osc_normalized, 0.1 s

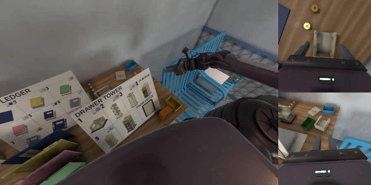R 482 -439 168, 67 42 -62, 53 -85 0, 22. L 462 635 63, -17 26 -95, 83 55 0, 98. Base. Camera 118 -33 650, 49 -26 -83, -47 -88 0

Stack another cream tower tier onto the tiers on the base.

[0.000, 0.000, 0.000, 0.000, 0.000, 0.000, 0.60, -0.003, 0.010, -0.051, 0.000, 0.000, 0.000, -0.78, 0.000, 0.000, 0.000]
